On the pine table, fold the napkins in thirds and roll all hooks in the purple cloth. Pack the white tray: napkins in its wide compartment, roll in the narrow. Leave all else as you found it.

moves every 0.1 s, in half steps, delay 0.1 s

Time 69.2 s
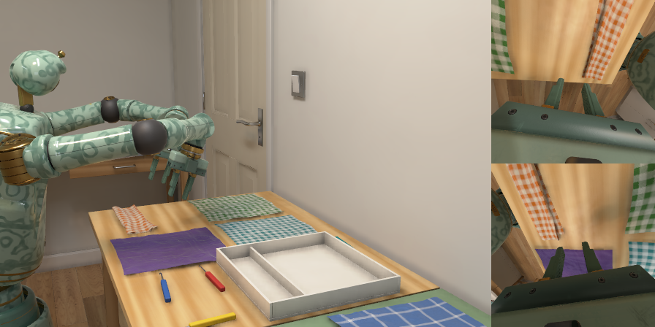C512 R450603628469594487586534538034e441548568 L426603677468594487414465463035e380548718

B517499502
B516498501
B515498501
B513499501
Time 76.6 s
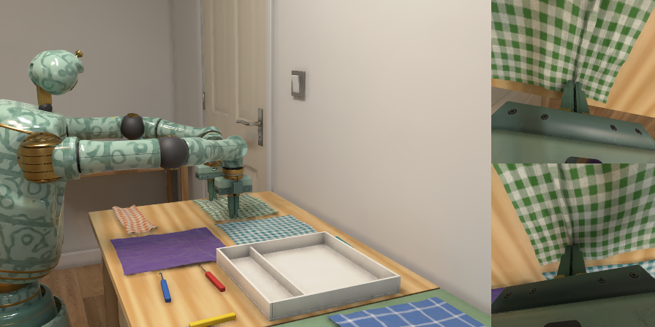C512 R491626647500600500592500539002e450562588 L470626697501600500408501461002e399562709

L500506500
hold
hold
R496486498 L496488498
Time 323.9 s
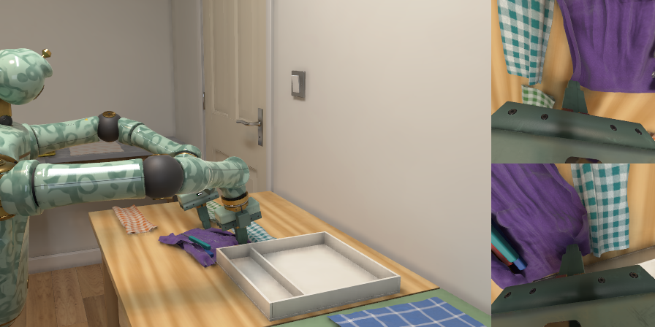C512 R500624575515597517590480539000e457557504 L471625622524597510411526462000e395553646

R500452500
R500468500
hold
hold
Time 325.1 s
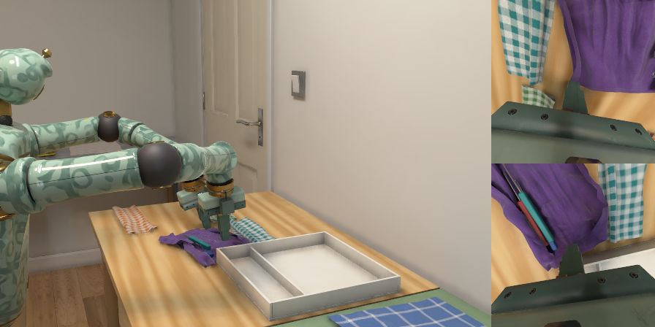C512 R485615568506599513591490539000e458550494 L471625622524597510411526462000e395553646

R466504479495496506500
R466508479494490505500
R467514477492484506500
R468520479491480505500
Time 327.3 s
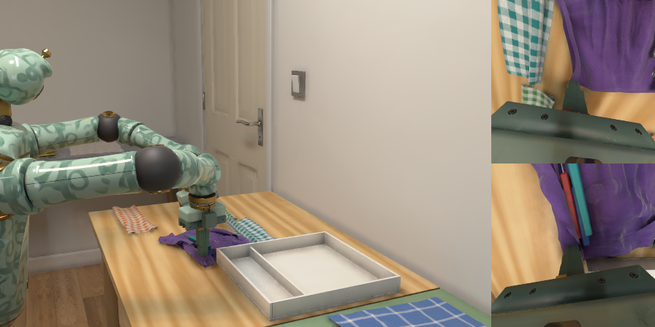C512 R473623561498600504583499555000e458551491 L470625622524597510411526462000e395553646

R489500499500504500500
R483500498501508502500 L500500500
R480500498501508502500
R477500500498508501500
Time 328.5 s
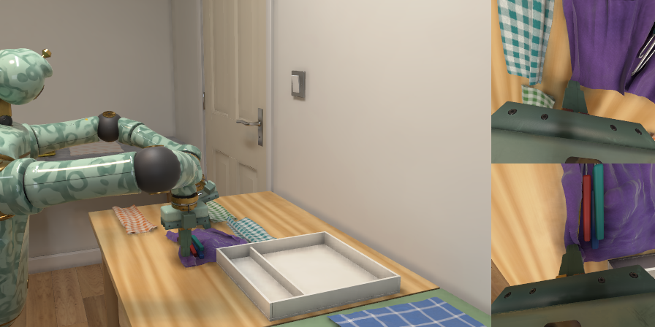C512 R461623561498600504592500539000e458551489 L470625622524597510411526462000e395553646

R481500502500506500500
R487502503500506500500
R491502502
hold
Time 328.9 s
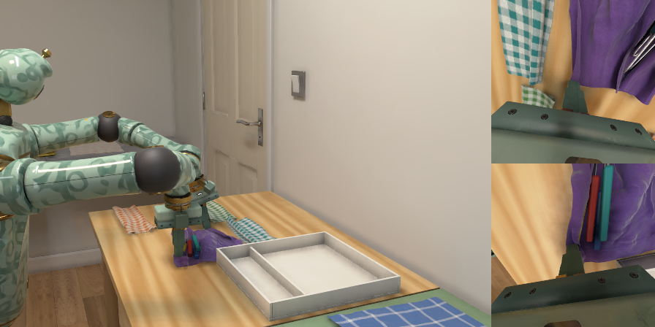C512 R457623561498600505594500534000e458551489 L470625622524597510411526462000e395553646

R497500500
hold
hold
hold
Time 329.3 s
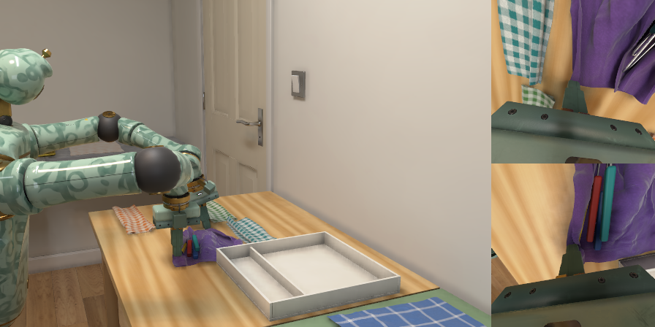C512 R457623561498600505594500535000e458551489 L470625622524597510411526462000e395553646

R503482500 L497478502
R503464500 L495454504
R503458500 L494444502
R504466502 L488454501500500500507
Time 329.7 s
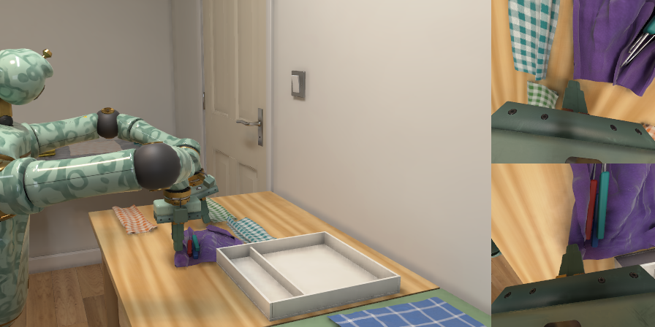C512 R457617561498600505594500535000e457548489 L470618622524597510411526462000e393549647

R513476507 L484466502
R521484511501498502500 L477474503500500500509
R532486516504496502500 L469476499
R543488520504496502500 L459480496500500500510
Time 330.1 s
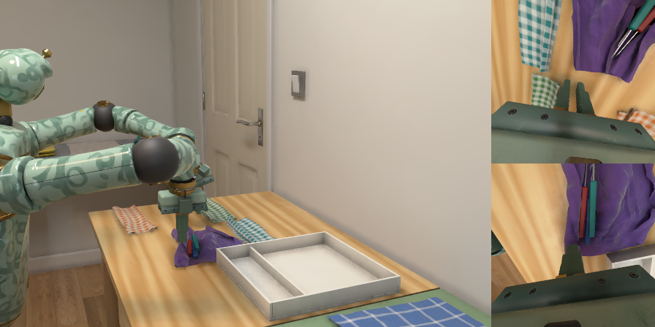C512 R462613564497600506593501536000e457547490 L465612623524596510411526462013e390544651

R552490525504496502500 L455484494
R555492528506496501500 L452486494500500503507
R551494526506496501500 L455490491
R547498524 L459494486500500500504
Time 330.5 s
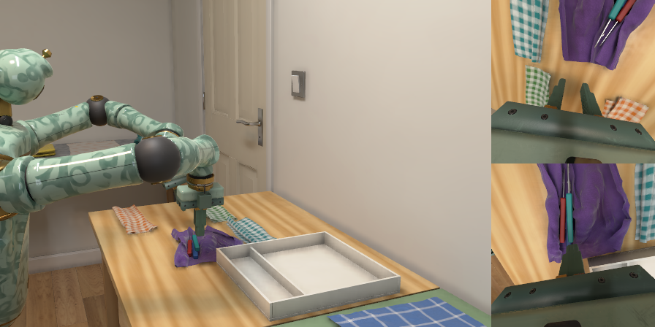C512 R473611569495599509592501539000e457548495 L456609621524597510411526462030e384541655

R542502528502498499500 L466496479500500500500
R535506536 L470498468500500503503
R530510542 L476500453498500504500
R527516548 L481502439496500505500
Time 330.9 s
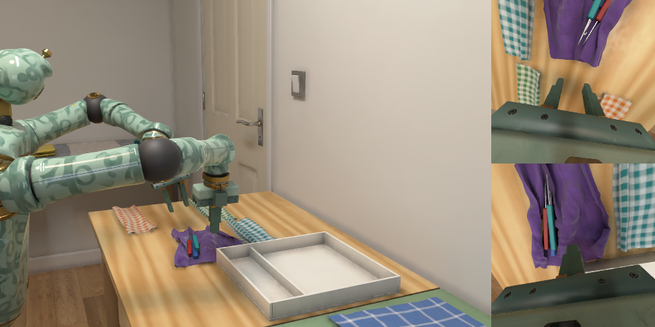C512 R482612576495599510592501540000e456550506 L449609615523597510411525462037e384539655

R522520551 L486504433496500505500
R518522549 L491504433498500504503
R512522539 L495502441498500504500
R508522529 L498502451
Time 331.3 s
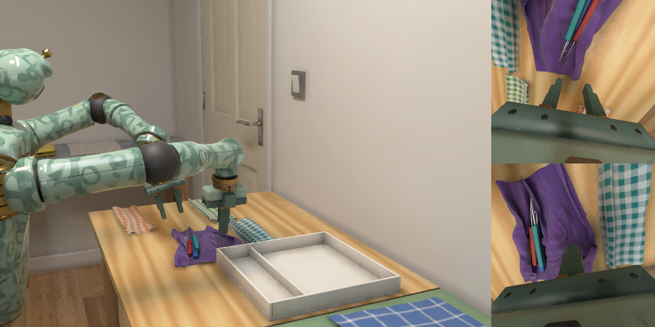C512 R486617586495599510592501540000e452555519 L447610601520598508410521461040e390539649

R502524519 L500502464
R499524511 L502504473
R499526506 L502504480500500500500
R500524503 L503504485
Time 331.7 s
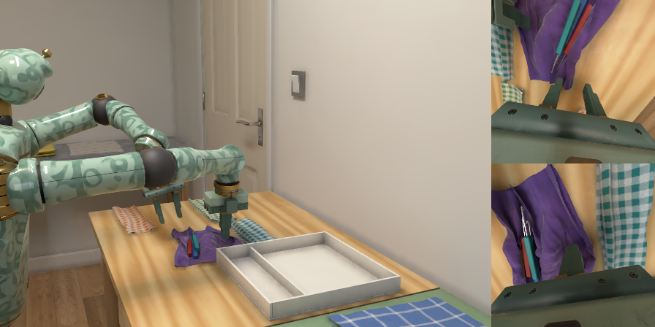C512 R486622589496599510592500540000e451559523 L448611595519598508410521461040e393540645

R498516501 L502502493
hold
hold
hold
L499500498
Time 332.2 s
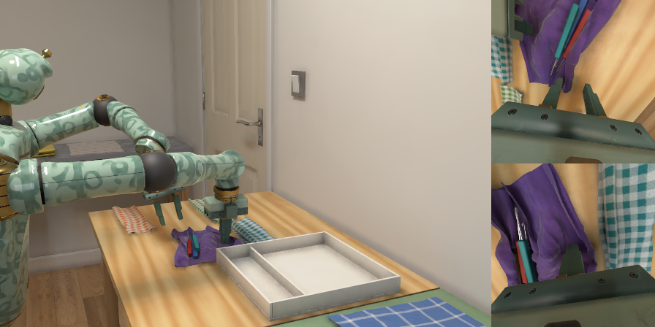C512 R486624589496599510592500540000e451560524 L448611594519598508410521461040e394540644

R500502500
R500504500
R500506500
R499506498
R497506500
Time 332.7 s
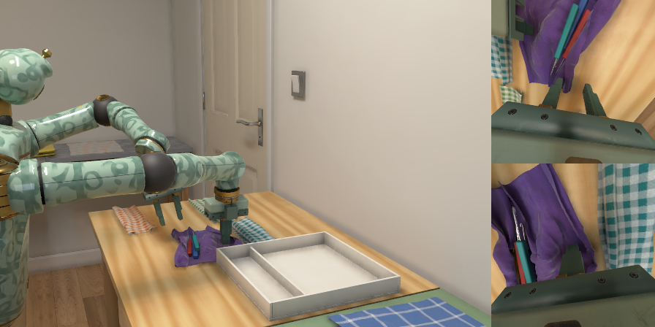C512 R486625589496599510592500540000e450561524 L448611594519598508410521461040e394540644

hold
hold
R499504498
R499502498
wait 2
L505510504497500502497
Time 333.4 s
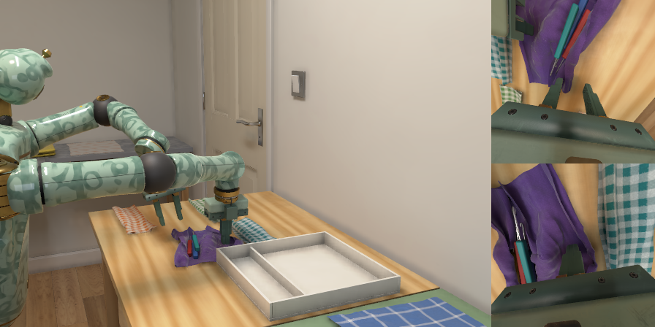C512 R486625589496599510592500540000e451561524 L448611594519598508410521461040e394540644

L509524508491500505495
L512528509491502505500
L512526509492502503500
L509522505495500504500
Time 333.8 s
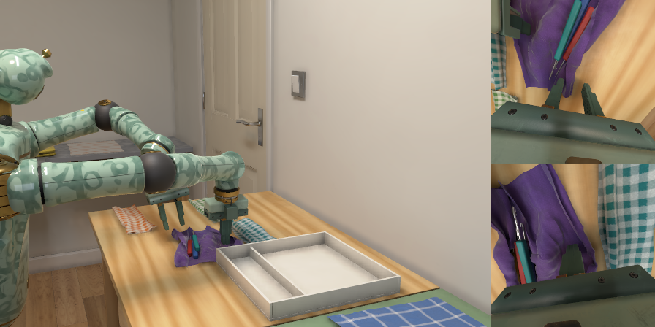C512 R486625589496599510592500540000e451561524 L451617596516599502409516461035e394545645

L506522505497500502500
L504518502
L501518502
L503516500
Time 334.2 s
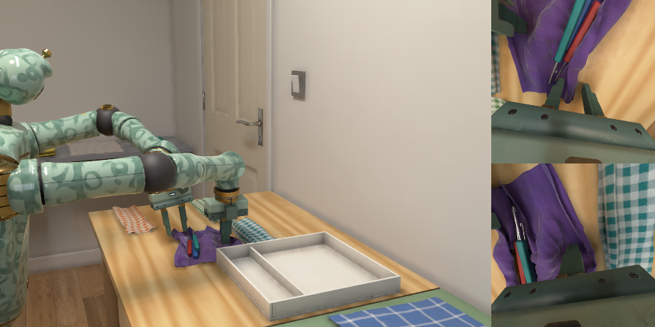C512 R486625589496599510592500540000e451561524 L452621596515599501409514461035e395548645

L503514500
L501512502
L500512500
hold
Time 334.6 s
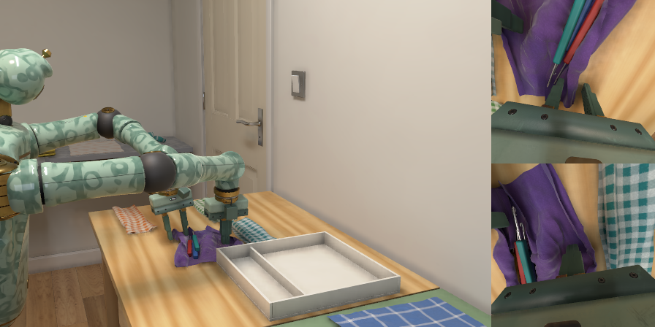C512 R486625589496599510592500540000e451561524 L452624597515599501409514461035e395550645

hold
hold
hold
hold
L500500500500500500497
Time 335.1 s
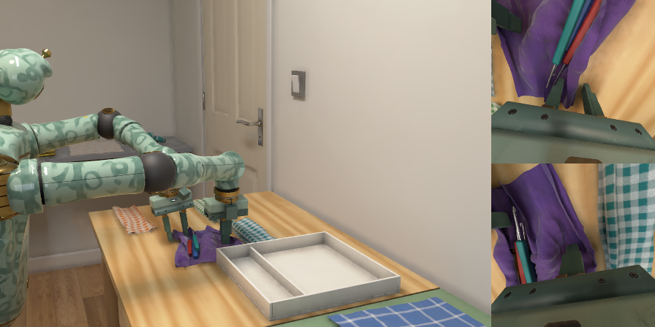C512 R486625589496599510592500540000e451561524 L452624597515599501409514461035e395550645

hold
L498500501500500500497
hold
L499498498500500500497
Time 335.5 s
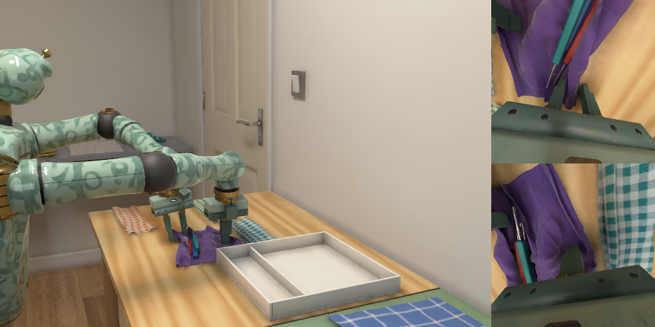C512 R486625589496599510592500540000e451561524 L452624597515599501409514461029e395551645

hold
L500498500500500500497
hold
L500500500500500500497
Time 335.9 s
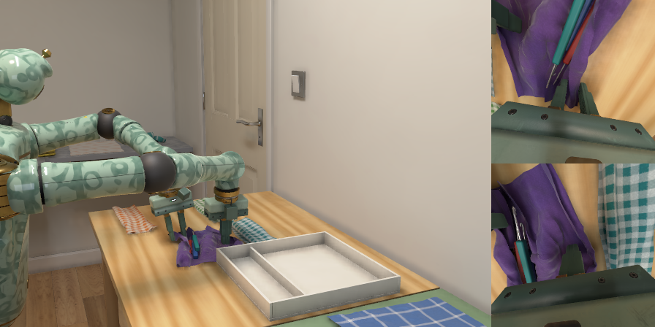C512 R486625589496599510592500540000e451561524 L452624597515599501409514461023e395550645

hold
L499500498500500500497
hold
hold
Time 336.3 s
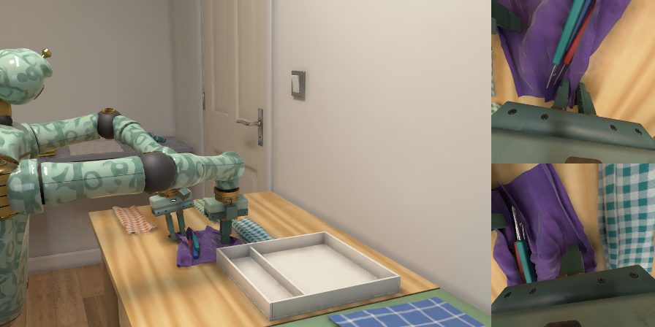C512 R486625589496599510592500540000e451561524 L452624597515599501409514461017e395550645

hold
L500498500500500500497
hold
L500500500500500500497
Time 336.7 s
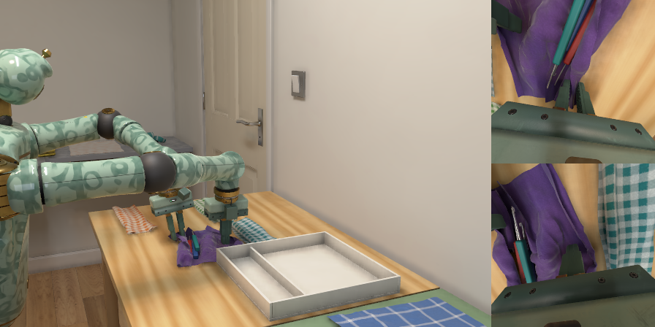C512 R486625589496599510592500540000e451561524 L452624597515599501409514461014e395550645

hold
L497500500500500500497
hold
L500500500500500500503
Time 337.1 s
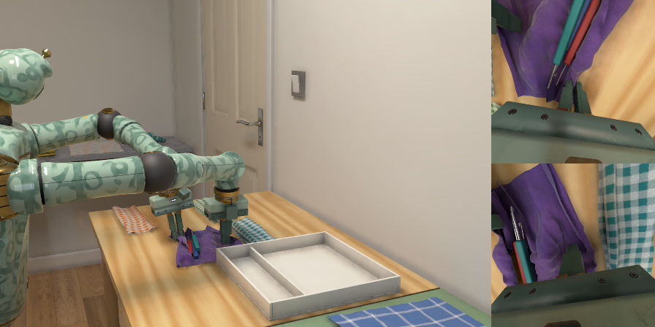C512 R486625589496599510592500540000e451561524 L452624597515599501409514461006e395550645

hold
L500500500500500500497
hold
hold
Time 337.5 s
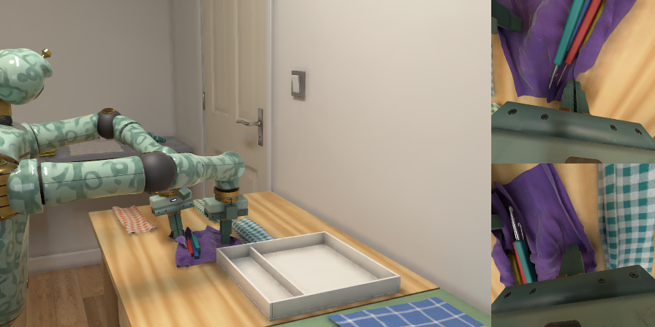C512 R486625589496599510592500540000e451561524 L452624597515599501409514461002e395550645

hold
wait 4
L490494497
L484490495
L481488495
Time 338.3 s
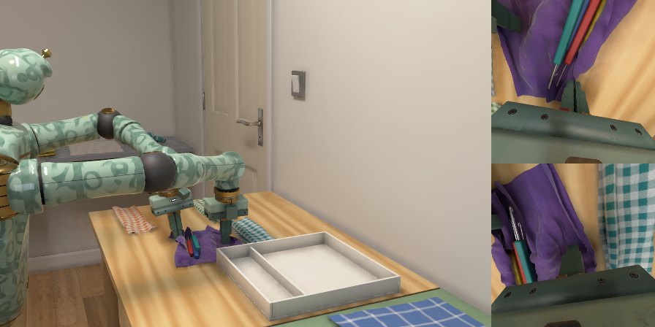C512 R486625589496599510592500540000e451561524 L451624596515599501409514461002e395550646

L478490494
L478492494
L479494493
L479496493
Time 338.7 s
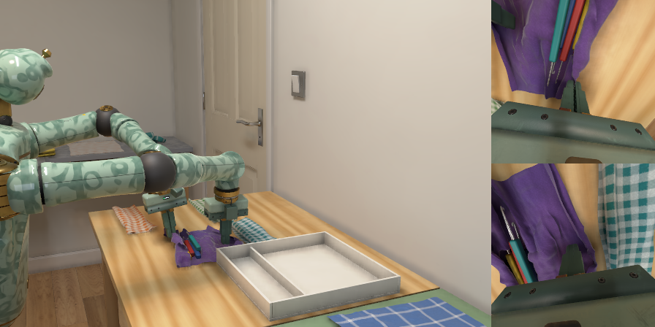C512 R486625589496599510592500540000e451561524 L447622595515599501409514461002e393548647

L478498494
L478498494
L478500494
L478500494
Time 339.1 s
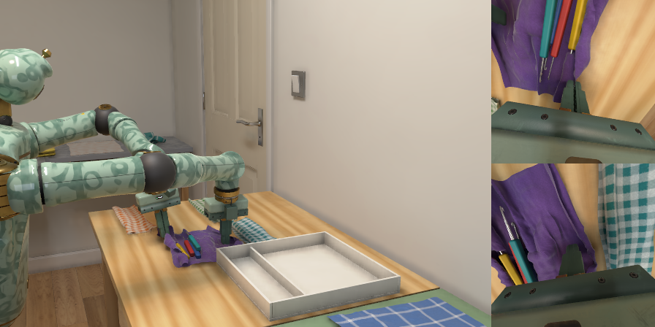C512 R486625589496599510592500540000e451561524 L442622594515599501409514461002e392548649

L478500494
L477500493
L477500493
L477500493
